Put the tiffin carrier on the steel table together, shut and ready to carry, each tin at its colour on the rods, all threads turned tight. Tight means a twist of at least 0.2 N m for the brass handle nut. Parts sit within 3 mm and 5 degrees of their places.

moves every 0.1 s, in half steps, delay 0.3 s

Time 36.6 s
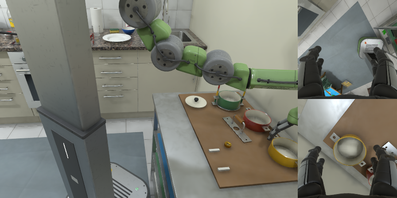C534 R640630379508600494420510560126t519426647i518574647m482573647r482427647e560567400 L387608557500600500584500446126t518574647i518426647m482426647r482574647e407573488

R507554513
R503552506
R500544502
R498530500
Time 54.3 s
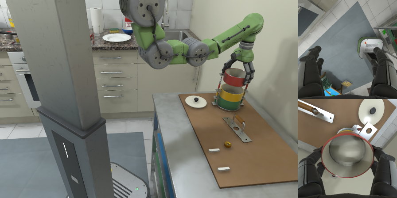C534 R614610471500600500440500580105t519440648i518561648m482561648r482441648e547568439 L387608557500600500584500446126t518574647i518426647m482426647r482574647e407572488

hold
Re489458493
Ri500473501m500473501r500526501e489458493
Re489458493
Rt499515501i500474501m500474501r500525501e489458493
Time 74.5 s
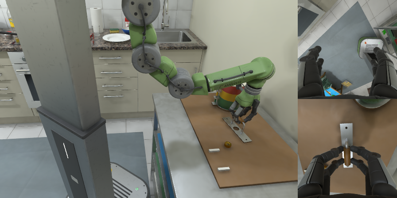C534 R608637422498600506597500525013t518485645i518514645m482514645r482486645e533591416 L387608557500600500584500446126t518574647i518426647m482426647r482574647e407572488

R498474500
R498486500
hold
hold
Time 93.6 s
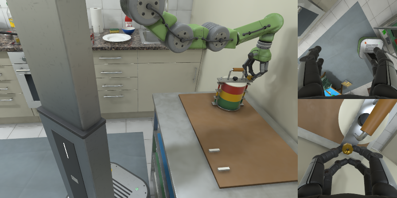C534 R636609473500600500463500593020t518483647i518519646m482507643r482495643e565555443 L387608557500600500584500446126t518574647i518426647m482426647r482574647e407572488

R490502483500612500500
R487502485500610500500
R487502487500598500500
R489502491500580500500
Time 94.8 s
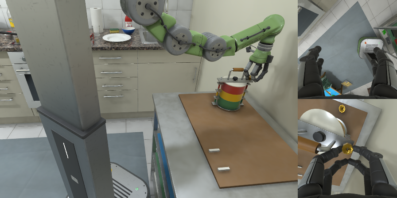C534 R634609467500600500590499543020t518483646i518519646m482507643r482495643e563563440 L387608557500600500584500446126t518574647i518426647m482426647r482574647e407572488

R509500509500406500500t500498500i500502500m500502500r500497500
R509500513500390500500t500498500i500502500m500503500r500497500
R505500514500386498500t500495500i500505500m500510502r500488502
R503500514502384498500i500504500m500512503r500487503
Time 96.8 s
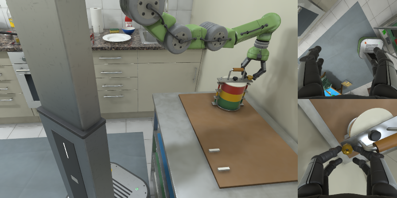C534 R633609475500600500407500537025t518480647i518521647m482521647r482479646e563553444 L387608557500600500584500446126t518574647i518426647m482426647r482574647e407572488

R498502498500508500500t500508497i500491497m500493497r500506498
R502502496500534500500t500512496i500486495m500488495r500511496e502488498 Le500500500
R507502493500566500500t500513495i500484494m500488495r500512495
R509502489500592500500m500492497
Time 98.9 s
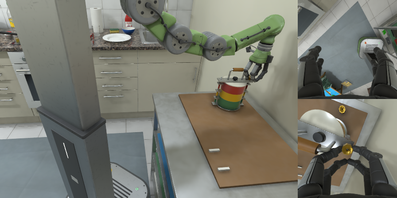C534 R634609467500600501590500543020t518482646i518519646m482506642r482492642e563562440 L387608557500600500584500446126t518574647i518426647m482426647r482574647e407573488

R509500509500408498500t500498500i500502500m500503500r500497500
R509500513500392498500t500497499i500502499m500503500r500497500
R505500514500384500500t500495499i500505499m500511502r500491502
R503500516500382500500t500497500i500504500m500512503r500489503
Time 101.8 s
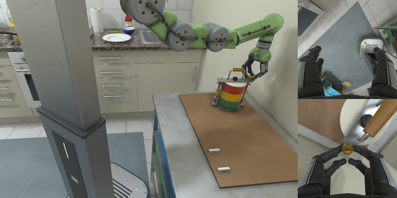C534 R636609473500600500458500591021t518482646i518519646m482506642r482492642e565555443 L387608557500600500584500446126t518574647i518426647m482426647r482574647e407573488

R494502483500616502500
R489502485500614500500
R487500487500602500500
R489502491500584500500
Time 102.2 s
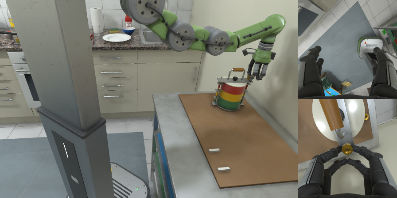C534 R636609470500600500530500595021t518482647i518519646m482506642r482493643e565557442 L387608557500600500584500446126t518574647i518426647m482426647r482574647e407573488

R492502495500550500500
R496500498500518500500
hold
hold
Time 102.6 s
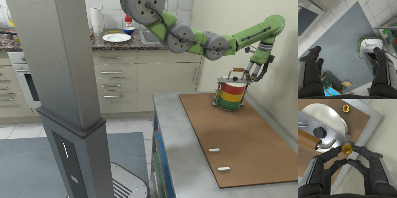C534 R634609467500600500589500546021t518482647i518519646m482506642r482493643e563562440 L387608557500600500584500446126t518574647i518426647m482426647r482574647e407573488

Rt500506498i500493498m500499500r500501500
R500500500500490500500t500501500i500500501m500499500r500501500
R506500505500450500500t500499500i500501500m500501500r500499500
R511500509500408500500t500498500i500501500m500502500r500498500
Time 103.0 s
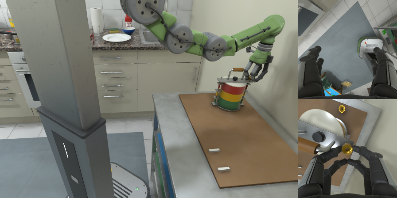C534 R634609467500600500590500543021t518481647i518519646m482506642r482492643e563562440 L387608557500600500584500446126t518574647i518426647m482426647r482574647e407573488

R511500511500386498500t500498500i500502500m500503500r500497500
R509500515500380498500t500497500i500503500m500503500r500497500
R503502514500380500500t500496499i500505500m500511502r500491502
R501500516500380500500t500497500m500512503r500489503
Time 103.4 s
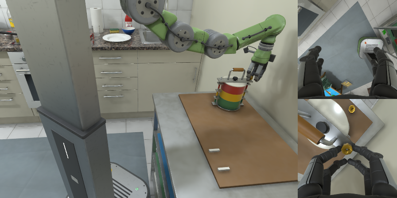C534 R636609469500600500553500585026t518479647i518521647m482508643r482491643e565559441 L387608557500600500584500446126t518574647i518426647m482426647r482574647e407573488

R497500516502382498500t500499500i500501500m500512503r500490503
R493500515502390498500r500493502
R493502507500430500500m500504501r500496501
R496500502500472500500
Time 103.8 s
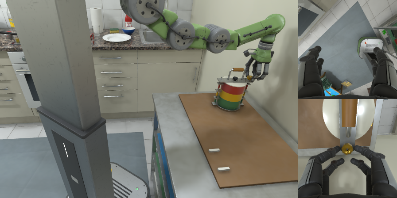C534 R636609473500600501468500595034t518475647i518525647m482519645r482481645e565555443 L387608557500600500584500446126t518574647i518426647m482426647r482574647e407573488

Rm500502501
hold
Rt500504499i500496499m500498500r500502500
Rt500506500i500494500m500495500r500504500
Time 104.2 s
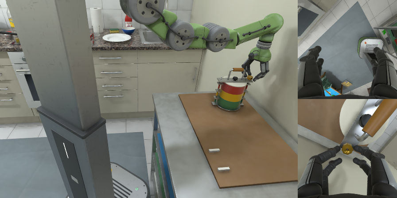C534 R635609474500600501440499580032t518476647i518524647m482523646r482477646e565554444 L387608557500600500584500446126t518574647i518426647m482426647r482574647e407573488

R500500500500502500500
Rt500505500i500495500m500495500r500504500
R498502498500502500500t500501500i500500499m500495500r500504500
R498502498t500503499i500496499m500498500r500502500
R498502498500510500500t500507498i500490497m500494498r500506498
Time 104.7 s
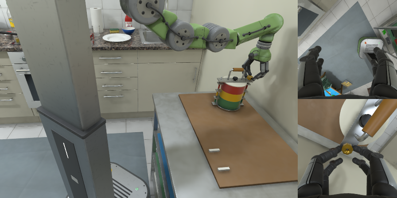C534 R636609474500600501441500581023t518480647i518520647m482519647r482480646e565554444 L387608557500600500584500446126t518574647i518426647m482426647r482574647e407573488

R501502492500550500500t500511496i500485495m500489495r500511495
R503502484500592500500t500512496i500484494m500488495r500512495
R502502480500614500500t500513495i500483494m500490496r500509496
R498502480500618500500m500495498
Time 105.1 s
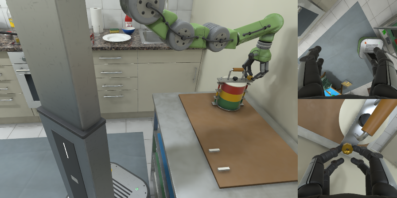C534 R636609474500600500444500583022t518481647i518519647m482516646r482484646e565554444 L387608557500600500584500446126t518574647i518426647m482426647r482574647e407573488

R496502482500620500500m500497499r500503499
R492502483500620502500
R487502485500618502500
R487502487500610500500
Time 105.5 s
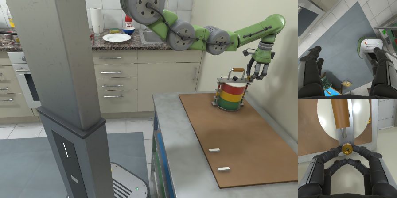C534 R636609470500600501527499596020t518482647i518518646m482506642r482493642e565558442 L387608557500600500584500446126t518574647i518426647m482426647r482574647e407573488

R491502493500570500500
R496500498500526500500
hold
R500502498500500500500
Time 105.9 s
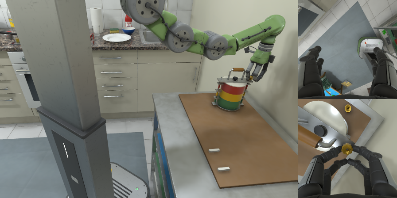C534 R634610467500600501588499547020t518482647i518518646m482506642r482493642e563563440 L387608557500600500584500446126t518574647i518426647m482426647r482574647e407573488

Rt500509497i500488496m500498499r500502499
R498500500t500503499i500496499m500499500r500501500
R500500500500494500500t500499500i500501500m500501500r500499500
R504500502500466500500t500499500i500501500
R508500505500434500500t500499500i500502500m500502500r500498500
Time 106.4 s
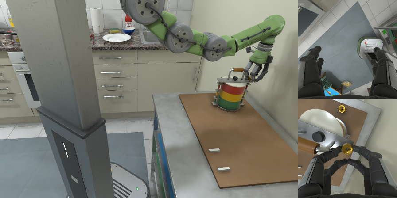C534 R634609467500600501590500543021t518482647i518518647m482506642r482493642e563563440 L387608557500600500584500446126t518574647i518426647m482426647r482574647e407573488

R509500509500408498500t500498500i500502500m500503500r500497500
R509500513500392498500t500495499i500505499m500509501r500492501
R505500514500384500500i500505500m500512503r500489503
R503500514500382500500i500502500m500512503r500489503
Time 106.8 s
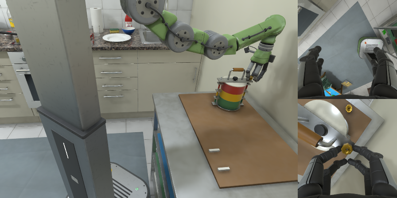C534 R635609468500600500571500570025t518479647i518521647m482508643r482491642e564561441 L387608557500600500584500446126t518574647i518426647m482426647r482574647e407573488

R499502516500384498500t501500500r500492503
R495502516500384498500m500505502r500495502
R491500513500384500500t500501500m500503501r500497501
R489500513500386500500
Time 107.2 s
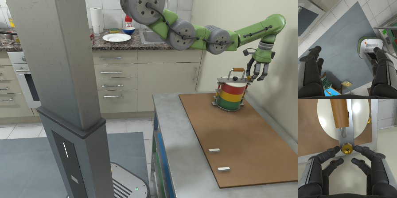C534 R636609472500600500484500599033t518475646i518524647m482521645r482479645e565556443 L387608557500600500584500446126t518574647i518426647m482426647r482574647e407573488

R487500511500398500500
R487500507500416500500m500501500r500499500
R492500501502450500500
hold
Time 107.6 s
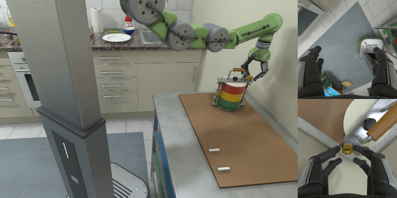C534 R634609475500600500417500556032t518476646i518524647m482523646r482477647e564554444 L387608557500600500584500446126t518574647i518426647m482426647r482574647e407573488

R500502498500498500500
R500502498
hold
Rt500502500i500497500m500497500r500503500
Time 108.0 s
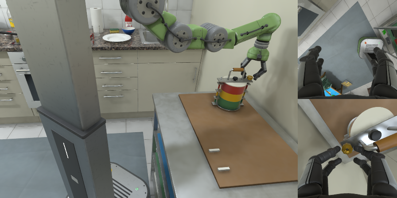C534 R634609476500600500407500537032t518476646i518524647m482524647r482476647e563554444 L387608557500600500584500446126t518574647i518426647m482426647r482574647e407573488

Rt500504500i500495500m500495500r500505500
Rt500504500i500495500
R498500498500502500500t500504500i500495500m500495500r500505500
Rt500504500i500499500m500495500r500505500
Rt500504500
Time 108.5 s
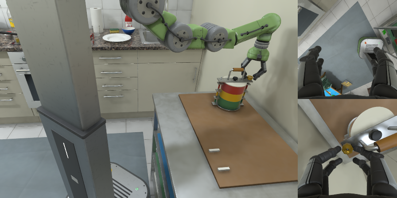C534 R634609476500600500407500537025t518479646i518521647m482520647r482480647e563554444 L387608557500600500584500446126t518574647i518426647m482426647r482574647e407573488

R500502498500506500500t500503499i500494498m500496499r500504499
R503502494500534500500t500506497i500487495m500492496r500508496
R507502493500566500500t500509496i500482493m500488494r500512494
R509502489500594500500
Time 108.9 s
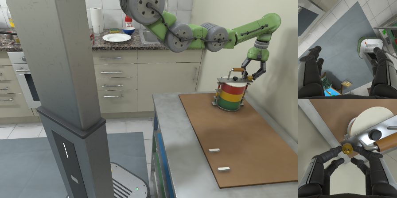C534 R634609475500600500408500539023t518481647i518520647m482516646r482485646e564554444 L387608557500600500584500446126t518574647i518426647m482426647r482574647e407573488

R509502485500608500500t500510497m500493498r500507498
R508502483500614500500i500484495
R504502480500616500500
R500502480500616500500
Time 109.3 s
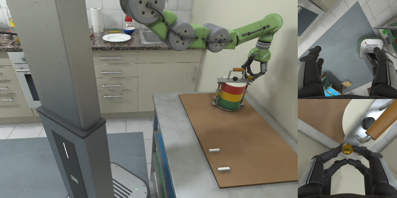C534 R636610474500600500448500586021t518482646i518518646m482507642r482493642e565555444 L387608557500600500584500446126t518574647i518426647m482426647r482574647e407573488

R498502482500616500500
R494502481500616500500
R490502483500614500500
R489502487500602500500
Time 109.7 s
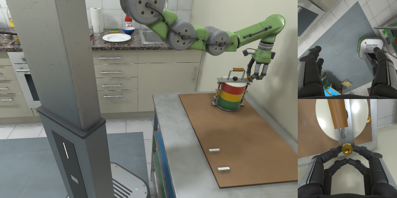C534 R636610470500600500530500595021t518482646i518518647m482506643r482494643e565558442 L387608557500600500584500446126t518574647i518426647m482426647r482574647e407573488

R489502491500584502500
R493502493500550502500
R498502498500518500500
hold
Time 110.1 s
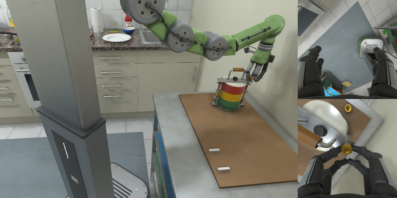C534 R634610468500600500583499555020t518482646i518518647m482506643r482494643e564562440 L387608557500600500584500446126t518574647i518426647m482426647r482574647e407573488

hold
R498500498t500508497i500488496m500497499r500503499
R500500498500492500500t500503499i500496499m500499500r500501500
R504500500500466500500t500499500i500501500m500501500r500499500
R508500505500434500500t500499500m500501500r500499500
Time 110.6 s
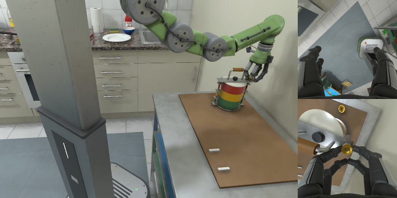C534 R634610467500600500590500543020t518481646i518518647m482506643r482494643e563563440 L387608557500600500584500446126t518574647i518426647m482426647r482574647e407573488

R509500509500408500500t500498500i500502500m500502500r500498500
R507500513500392498500t500498500i500502500m500503500r500497500
R505500514502384498500t500495500i500504500m500508501r500492501
R503502516500384500500t500496500i500504499m500512502r500488502
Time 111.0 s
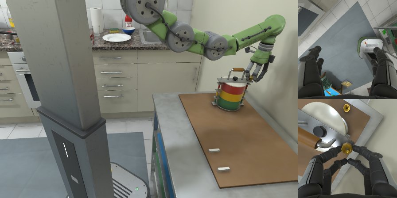C534 R635609468500600500571500570024t518479647i518520647m482508643r482492643e565560441 L387608557500600500584500446126t518574647i518426647m482426647r482574647e407573488

R499500516500384500500t500499500i500502500m500512503r500488503
R495500516500384498500i500501500r500491502
R493500513502384498500m500505501
R489500513500386500500
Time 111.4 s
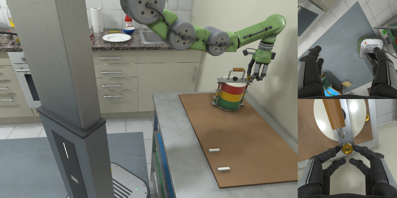C534 R636610471500600500506500600032t518475647i518523647m482514644r482486644e565557442 L387608557500600500584500446126t518574647i518426647m482426647r482574647e407573488

R487500509500398500500
R487500507500416500500r500499501
R492502503500450500500
R496502500
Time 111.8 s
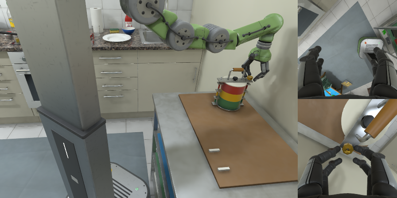C534 R635609475500600500423500563032t518476647i518524647m482523646r482477646e564555444 L387608557500600500584500446126t518574647i518426647m482426647r482574647e407573488

Rm500501501
hold
Rt500503500i500497500m500498501r500504500
Rt500505500i500494500m500495500r500506500
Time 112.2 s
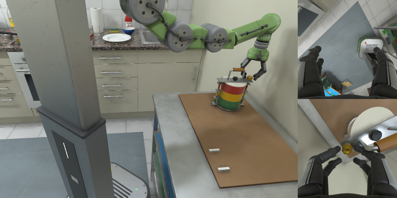C534 R634609475500600500407500537032t518476647i518524647m482524647r482476647e563555444 L387608557500600500584500446126t518574647i518426647m482426647r482574647e407573488

Rt500505500m500494500
Rt500505500i500494500m500494500r500506500
R498500498500502500500t500501499i500497499m500498499r500502499
Rt500505498i500492497m500494497r500507497
R500502498500508500500t500509496i500486494m500489495r500511495
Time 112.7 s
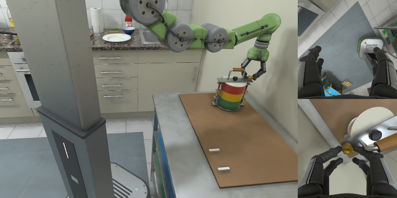C534 R634609475500600500407500537024t518480647i518521647m482520647r482481647e563555444 L387608557500600500584500446126t518574647i518426647m482426647r482574647e407573488

R504502496500534500500t500511496i500484494m500487495r500513495
R509500493500566500500m500491497
R509500489500592500500
R509500485500608500500
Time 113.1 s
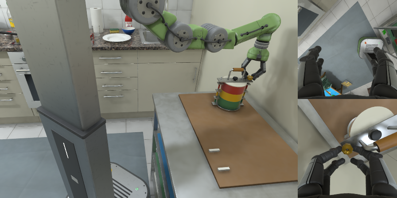C534 R634610475500600500410500543021t518481646i518519646m482511644r482490644e564555444 L387608557500600500584500446126t518574647i518426647m482426647r482574647e407573488

R508500483500614500500
R504500482500616500500
R500500482500616500500
R498500482500616500500
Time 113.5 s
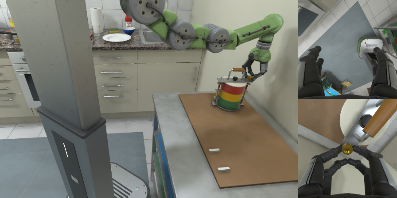C534 R636610474500600500448500586021t518482646i518519646m482507642r482494642e565555444 L387608557500600500584500446126t518574647i518426647m482426647r482574647e407573488

R494502481500616500500
R490500483500614500500
R489500487500602500500
R489502491500584502500
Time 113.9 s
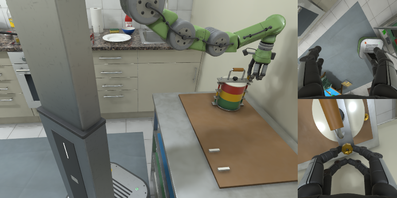C534 R636610469500600501540500592021t518482646i518519646m482507642r482494642e565560441 L387608557500600500584500446126t518574647i518426647m482426647r482574647e407573488

R493500493500550502500
R496500498500518500500
hold
R500500498
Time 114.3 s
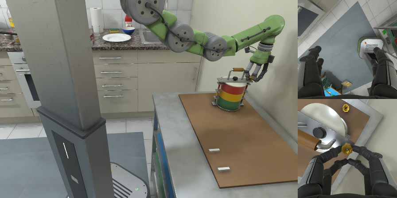C534 R634610467500600501589500546021t518482646i518518646m482507642r482494642e563563440 L387608557500600500584500446126t518574647i518426647m482426647r482574647e407573488

hold
Rt500508497i500489496r500502499
Rt500503499i500496499m500499500r500501500
R500498498500494500500t500499500i500501500m500501500r500499500
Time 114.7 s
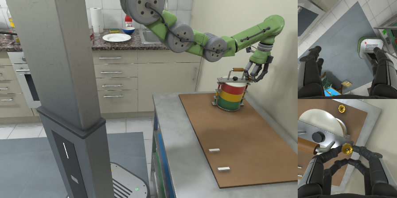C534 R634610467500600500590500543021t518481646i518518646m482507642r482494642e563563440 L387608557500600500584500446126t518574647i518426647m482426647r482574647e407573488

R504498500500466500500t500499500i500502500r500499500
R508500505500434500500t500498500i500502500m500502500r500498500
R507500509500408500500t500498500i500502500m500503500r500497500
R507502513500392500500t500496500i500504500m500508501r500492501
R506500517502384498500m500511503r500488503
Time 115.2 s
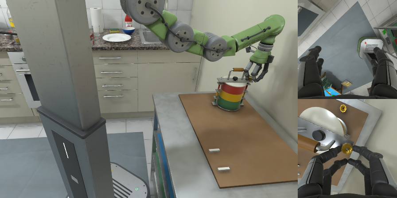C534 R635609467500600500582500557024t518479647i518520647m482508643r482493643e564561441 L387608557500600500584500446126t518574647i518426647m482426647r482574647e407573488

R503500516502384498500t500499500m500511503r500488503
R499500516500384500500m500508503r500491503
R495502516500384500500m500505501r500494501
R491500515500384498500m500503501r500497501
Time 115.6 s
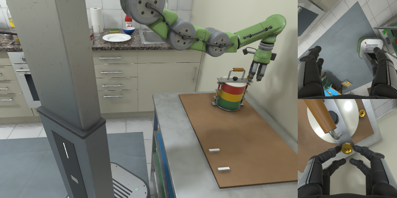C534 R636609471500600501516499599032t518476647i518523647m482517644r482484644e565557442 L387608557500600500584500446126t518574647i518426647m482426647r482574647e407573488

R487502513500386498500
R487500509500398500500
R488500505500416500500r500499500
R492500501500450500500
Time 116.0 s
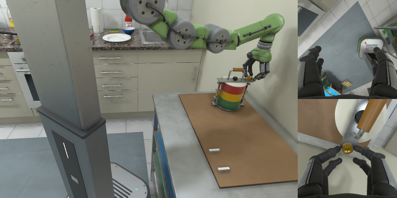C534 R636609474500600500445500584032t518476647i518524647m482523646r482477646e565555444 L387608557500600500584500446126t518574647i518426647m482426647r482574647e407573488

hold
hold
hold
R498502500t500505500i500495500m500495500r500505500
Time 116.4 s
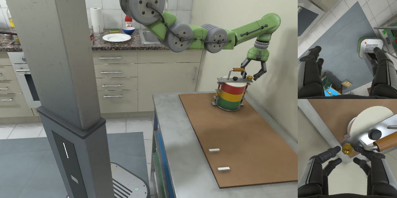C534 R634609475500600500407500537032t518476647i518524647m482524647r482476646e563555444 L387608557500600500584500446126t518574647i518426647m482426647r482574647e407573488

hold
Rt500505500i500495500m500495500
R498500498500502500500t500505500i500495500m500495500r500505500
Rt501500500i500500499m500496500r500505500
R500502498500508500500t500504498i500494498m500495498r500504498
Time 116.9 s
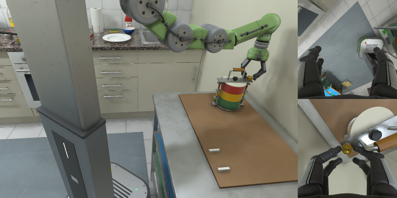C534 R634609476500600500407500537025t518480647i518521647m482520647r482480647e563555444 L387608557500600500584500446126t518574647i518426647m482426647r482574647e407573488

R502502496500534500500t500508497i500489496m500491496r500508497
R507502493500566500500t500512496i500484495m500487495r500512495
R509502489500592500500m500490496r500510496
R509502485500608500500t500512496i500484495
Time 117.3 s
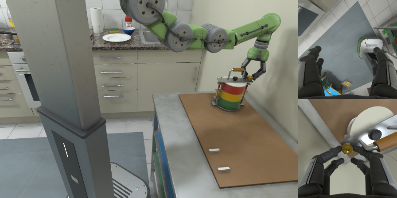C534 R634610475500600500410500543023t518481647i518520646m482515646r482485646e564555444 L387608557500600500584500446126t518574647i518426647m482426647r482574647e407573488

R508502483500614500500
R504502482500616500500
R500502482500616500500i500484494
R496502482500616500500
